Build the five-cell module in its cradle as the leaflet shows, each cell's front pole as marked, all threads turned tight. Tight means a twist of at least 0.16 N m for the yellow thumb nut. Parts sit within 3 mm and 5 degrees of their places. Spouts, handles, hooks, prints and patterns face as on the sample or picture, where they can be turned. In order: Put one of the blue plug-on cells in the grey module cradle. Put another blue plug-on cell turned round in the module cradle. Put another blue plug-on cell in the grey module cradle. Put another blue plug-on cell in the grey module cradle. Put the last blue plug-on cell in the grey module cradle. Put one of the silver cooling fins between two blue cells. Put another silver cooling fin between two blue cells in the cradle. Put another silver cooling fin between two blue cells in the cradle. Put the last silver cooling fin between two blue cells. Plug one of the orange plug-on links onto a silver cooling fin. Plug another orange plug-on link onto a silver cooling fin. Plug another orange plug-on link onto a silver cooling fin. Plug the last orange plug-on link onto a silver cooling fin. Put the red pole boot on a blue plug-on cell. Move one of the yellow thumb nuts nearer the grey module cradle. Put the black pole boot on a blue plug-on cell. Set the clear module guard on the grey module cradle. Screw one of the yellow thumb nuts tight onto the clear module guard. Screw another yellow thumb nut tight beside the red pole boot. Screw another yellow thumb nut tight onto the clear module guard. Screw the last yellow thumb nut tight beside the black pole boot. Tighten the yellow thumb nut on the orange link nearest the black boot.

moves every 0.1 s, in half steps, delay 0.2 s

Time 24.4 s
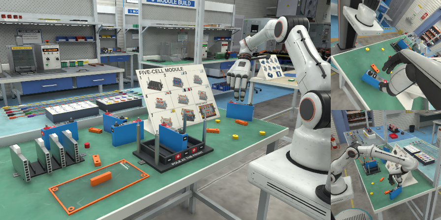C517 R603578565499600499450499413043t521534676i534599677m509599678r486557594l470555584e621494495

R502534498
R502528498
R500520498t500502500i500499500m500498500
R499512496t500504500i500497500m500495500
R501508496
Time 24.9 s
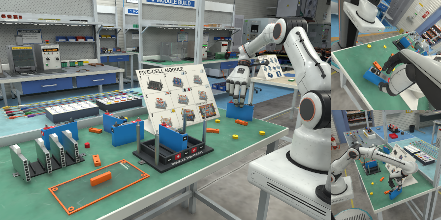C517 R603587565500600499450500413043t521534676i534599677m509599678r486557594l470555584e620496497

R502502498t500504500i500497500m500495500
Rt500503500i500497500m500495500
R500498498t500503500m500495500
Rt500503500i500497500m500495500
Rt500503500i500497500m500495500
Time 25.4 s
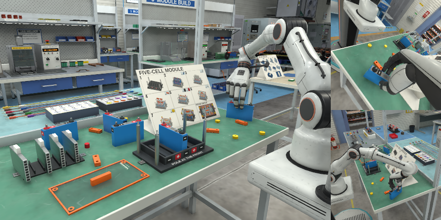C517 R603588565500600500450500413032t522540676i534595677m509591678r486557594l470555584e620496497

Rt500503500i500497500m500495500
Rt500503500i500497500m499500500
Rt500504500i500497500
Rt499499500i500497500m500501499
Ri500497501
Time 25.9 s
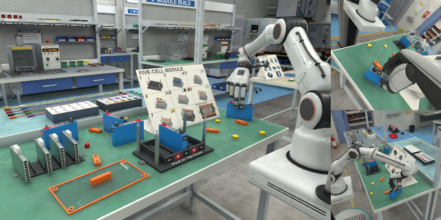C517 R603588565500600500450500413024t522543677i534590678m509588678r486557594l470555584e620496497

Ri500497501
Rt501507498i499498499m500497499r500501499
Rt502524493i498491496m499490496r500501496l500501497
Rt504537487i497485494m499484493r500500496l501501496
R500496498t504539485i497482493m499482492r500500496
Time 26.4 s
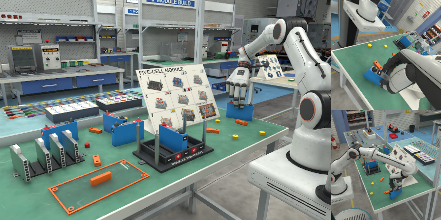C517 R603589565500600500450500413022t521544676i533588678m509588677r486557594l470555584e620496497

Ri498481493m499481492r500500496l501501496
Rr500500496
Rr500501496l501501497
Ri497481493m499481491r500501496l500501497
hold
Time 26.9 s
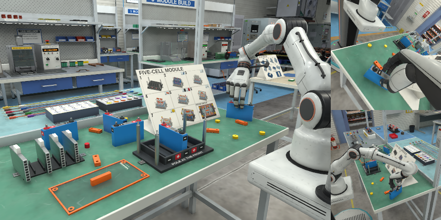C517 R603589565500600500450500413018t522547676i534587677m509587677r486557587l470557578e620496497

R500494498r499501496l500501497
hold
Rr500501497l500501497
hold
Rr500502498
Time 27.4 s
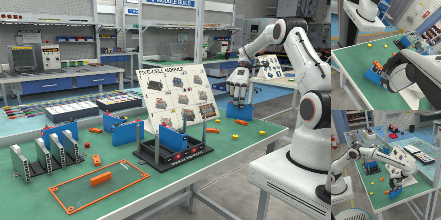C517 R603588565500600500450500413018t521547676i534587677m508587677r486558581l469559574e620496497

R502486498500498500500
R500472498500494500500
R498466498502484500500
R500466498502474500500
R500472498502468500500
R499476496500464500500
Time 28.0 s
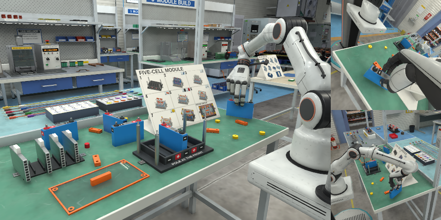C517 R603584565500600500458500409018t521547676i534587677m508587677r486560580l469559572e619496497

R499480496500464500500
R500478498500464500500
R500478498500464500500
R502478498502464500500
R501480496502464500500
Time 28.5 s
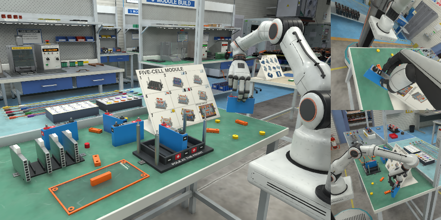C517 R603579565498600501487501401018t521547676i534587677m508587677r486560580l469559572e616496497

R499478496500466500500
R500478498500466500500
R500478498500466500500
R501480496500466500500
R501480496500464500500
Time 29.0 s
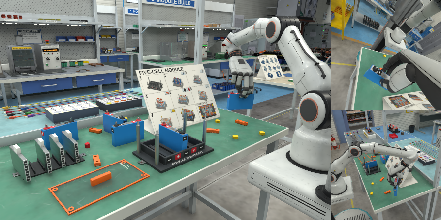C517 R603574565496600502521503402018t521547676i534587677m508587677r486560580l469559572e612494494

R502478498502464500500
R502476498502466500500
R502476498500466500500
R502478498500466500500
R502482498500466500500t503538484i497482493r499501499
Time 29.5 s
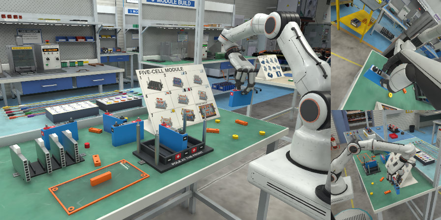C517 R603569565495600501552504415018t521547676i534587677m508587677r486560580l469559572e609490490

R499490496500468502500
R500504498500476502500
R502516498500488500500
R502516498
R500506498
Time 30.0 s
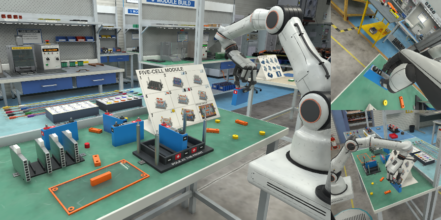C517 R603567565493600499575505434018t521547676i533587677m508587677r485561579l469559572e608486485

R502496498502500500500
R502494498
hold
B500503500
B499511500
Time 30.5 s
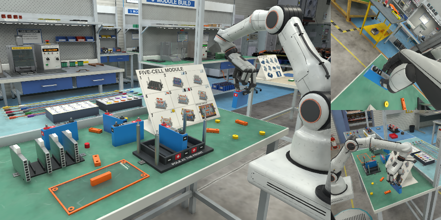C517 R603570565494600499576504435018t521547676i533587677m508587677r485561579l469559572e607486485

B498523500
B497534500
Rt502537485i498482494m499480490 B496544500
B496552500
B496558500
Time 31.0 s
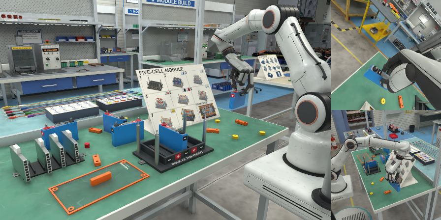C517 R596570559493600499576505435018t521547676i533587677m508587677r485561579l469559572e600486479

B495563500
B495564500
B495563500
B495560500
B495556500
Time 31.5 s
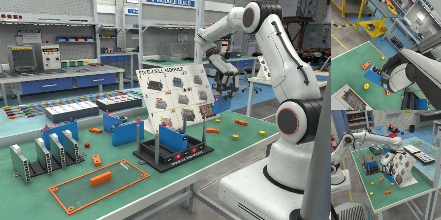C517 R571570538494600499576504435018t521547676i534587678m508587677r485561579l469559572e576486458

B496550500
B497540501
B498530501
B498519500
hold
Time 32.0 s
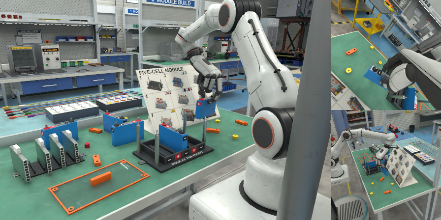C517 R548570519494600500576504435018t521547676i534587678m508587677r485561579l469559572e553486440

hold
hold
hold
hold
hold
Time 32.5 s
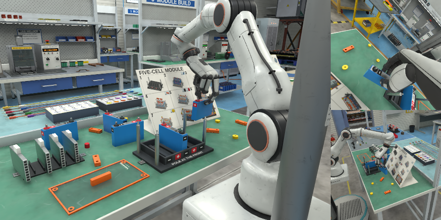C517 R545570517494600499576504435018t521547676i534587678m508587677r485561579l469559572e550486437

hold
R499476496500498500500
R496456491500494500500
R487454478500482502500
R478464466500470502500
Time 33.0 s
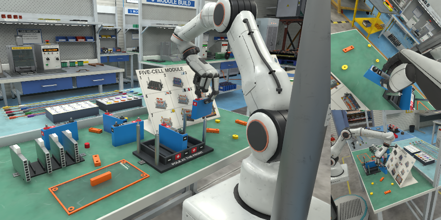C517 R545567516494600499577504436018t521547676i534587678m508587677r485561579l469559572e550486436

R475472458500464502500
R475472458500462500500
R475474458498462500500
R475474458498464502500
R475474458498464502500
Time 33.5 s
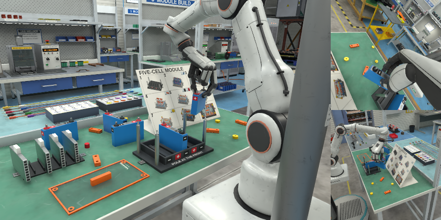C517 R539559507493600497592506462018t521547676i534587678m508587677r485561579l469559572e550477423

R475472458498464500500
R475474460498464500500
R475474460498464502500
R475474458498464502500
R475474458498464502500
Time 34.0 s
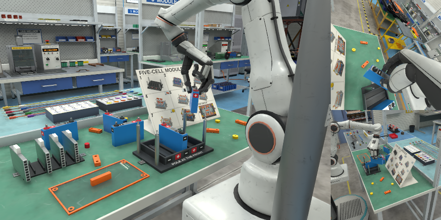C517 R531554496493600493600507497018t521547676i534587678m508587677r485561579l469559572e552470408

R475474460498464500500
R477474460498464500500
R475478460498464502500
R475486458498464502500
R475504460498464500500
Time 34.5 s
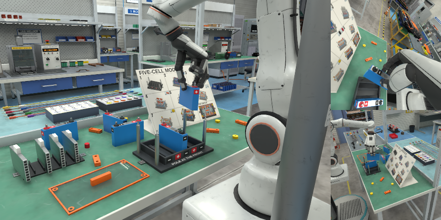C517 R524548485495599490595508531018t521547676i534587678m508587677r485561579l469559572e557466394

R475526462496466501500i497483494m499479490
R479556468497470503500
R487582476498478502500
R493592485500486502500
R498586492
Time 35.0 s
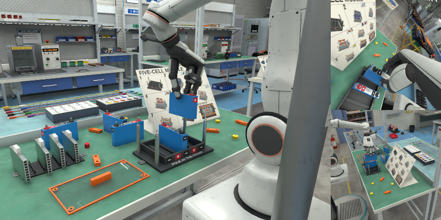C517 R518557475498599486580509559018t521547676i533587678m508587677r485561579l469559572e563465385

R502562498500500502500
R502536500
R502514500
hold
R502496500500500500500
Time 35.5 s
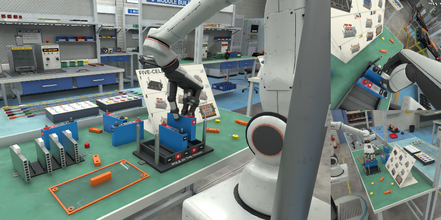C517 R517575473498599486577510563018t521547676i533587678m508587677r485561579l469559572e560465388

hold
hold
R502494500
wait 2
R504496501
R505498503
Rm500479489
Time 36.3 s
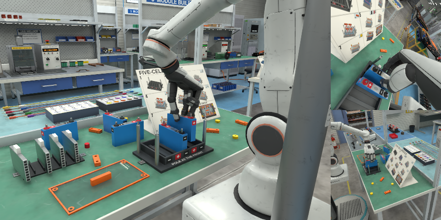C517 R517575473498599486577510563018t521547676i533587678m508587677r485561579l469559572e560465388

R502496500
hold
hold
R500504502
R498512502498500500500
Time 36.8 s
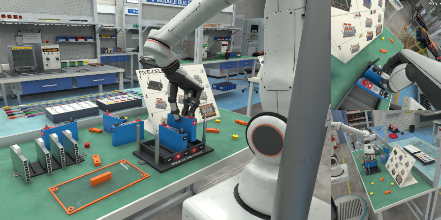C517 R517575474498599486577510563018t521547676i534587678m509587677r485561579l469559572e560465388

R497516505
R495514507
R501514504502500502500
R505514497505500503500
R508516492508500507500
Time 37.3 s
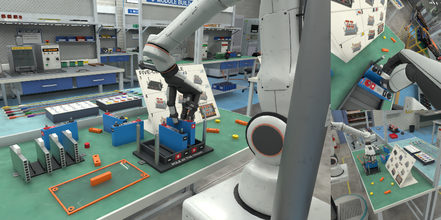C517 R516580475498599485577510562018t521547676i534587678m509587677r485561579l469559572e558466391

R508518490510500508500
R508516490508500507500
R505514493505500503500
hold
hold
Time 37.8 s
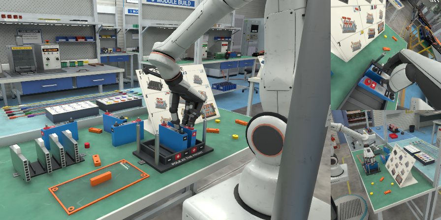C517 R518586473493599492577510563018t521547676i533587677m509587677r485561579l469559572e560465388

R502502500
hold
R502504500t502529489i498487496m499484492
R504502501t500510497i499496499m500494498
R505498503t500499500i500501500m500501500
R507498505t500499500i500501500
R507498503t500499500i500502500m500502500
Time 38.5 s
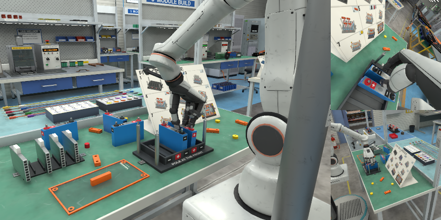C517 R518586473493599492577510563020t521546676i533587678m510587677r485561579l469559572e560465388

R504496501t500499500i500502500m500502500
R502498500t500497500i500504500m500504500
Ri500503500
Ri500501500m500501500
Rr501500500l499500500
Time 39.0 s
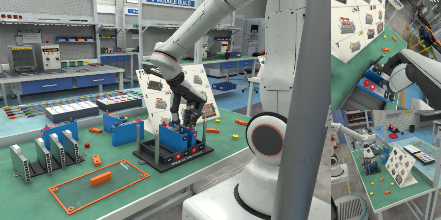C517 R519585474493599492577510563029t521541676i533592678m509592677r485561579l469559572e561465388

hold
R500488500
R500472500
R491452504t500494500i500506500m500506500r499497504l502498503
R474436514502498500500t500492500i500507500m500507500r499497509l501499503
R450440525502496498500t500494500r500497509l502498508
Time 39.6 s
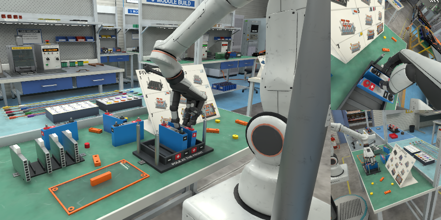C517 R519582474493599492577510563029t521541676i533591678m509591677r486561579l468559572e562465387

R428464536502494498500r500499504l501499505
R411486544502492498500r500500503l502497505
R405498545502492498500m499501500r500500503l501498504
R409502544504492499500
R409502544504492499500r500500503
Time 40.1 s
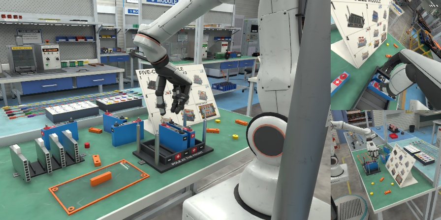C517 R503571481496600494574507566043t521534676i533598678m509598677r486557588l470556580e554466393

R409500544504492499500r500500503l500501502
R409502544504492501500
R411502544504492501500
R410500546504494501500
R409500544504494501500
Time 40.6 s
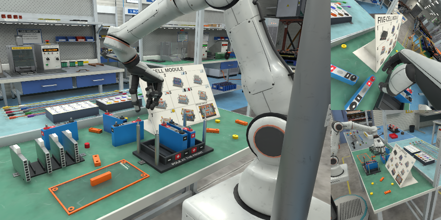C517 R478571494499600496570504572044t521534676i533598678m509599677r486557594l470555584e536474406

R411500544504492501500
R415504543504492501500
R427514539504494501500
R447522528502494502500
R474526514
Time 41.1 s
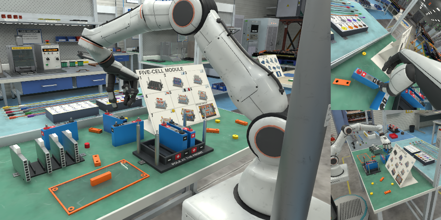C517 R453572506501600499565501576044t521534676i533598678m509599677r486557594l470555585e517490417

R495518503
R504508501
R504500501502500502500
hold
hold
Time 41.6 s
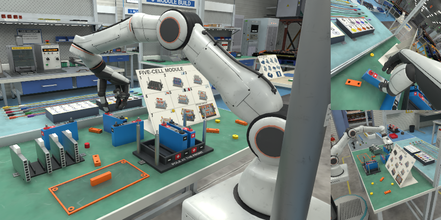C517 R445577509501600499563500578044t521534676i533598678m509599677r486557594l470555585e511497421

hold
R504512499
R506526499500502500500
R504534501
R504534501
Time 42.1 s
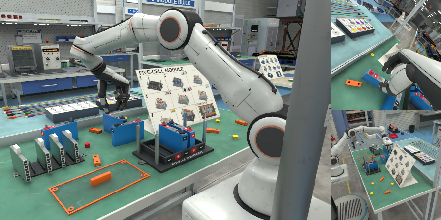C517 R445580509501600500563500577044t521534676i533598678m509599677r486557594l470555585e511497421

R504530499
R504520499t500502500i500498500m500498500
R502512500t500504500i500496500m500496500
R502508500
R504504499t500504500i500496500m500496500
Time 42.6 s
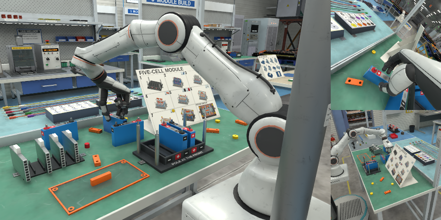C517 R446588510501600500564500577040t521535676i533597678m508597677r486557594l470555585e510499422

R504500499t500503500i500496500m500496500
Rt500503500i500496500m500496500
Rt500503500i500496500m500496500
Rt500503500i500496500m500496500
Rt500503500i500496500m500496500
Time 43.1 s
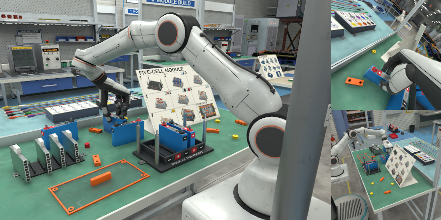C517 R446589510501600500564500577030t521540676i533591678m508592677r486557594l470555585e510499422

Rt500504500i500496500m500496500
Ri500499500m500496500
Rt500499500m501500500
Rt501514496i499493498m500494497r500501498l500500498
R502494498t503529490i498485495m499487494r500500496l501500496
R502478500t504540484i497480492m499482491r500500496l501501496
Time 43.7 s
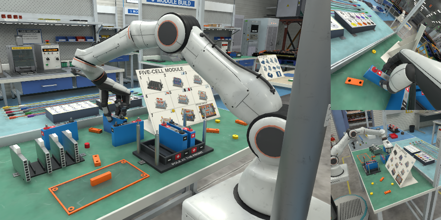C517 R446589510501600500564499577023t521543677i534588678m509588678r486557594l470555584e510499422

R504452499t504538485r500500496l501501496
R510418498t504538485i496479493m499481492r500500496l501501496
R519394494r500500496
R534390488498502500500r500501496l500501497
R550396483498504500500i497480492r500501496l500501497
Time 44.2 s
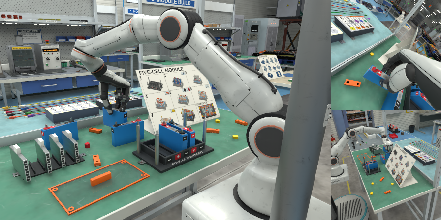C517 R447578509501600500564499577019t521546676i533586678m509586677r486557587l470557578e511496420

R567412477496506499500
R580424472496506499500t505539484r499501496l500501497
R589440468496506499500
R597450465494506499500
R601458464494506499500m499482491r500502498l500501499
